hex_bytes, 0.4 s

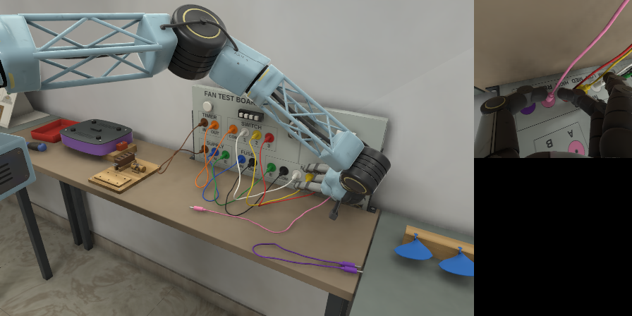R 299 547 858, 3 68 73, -88 -33 34, 16, tips 0 -22 158, 30 100 174, 0 18 162, -30 100 174. Camera 601, 1 45 89, 100 -2 0

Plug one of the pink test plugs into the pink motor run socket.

8058038067FF8007FFED780084E7FC8008CA76C8007B97F08008D7761
